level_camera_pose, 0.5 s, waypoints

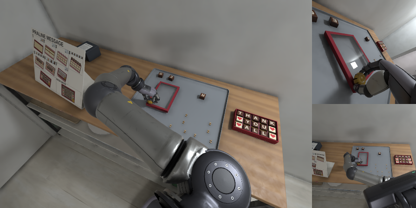R -27 582 486, 0 100 0, 99 0 -13, 28, tips 13 19 104, 20 59 105, 5 60 105, -9 34 52. Base. Head -46 52. Camera 1426, 0 78 62, 100 0 0
R493646371500600500599500487028t500500500i500500500m500500500r500500500 B500500500 E500500

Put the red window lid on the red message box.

R494638371500600500599500488014t502525492i498486496m500487495r500500497
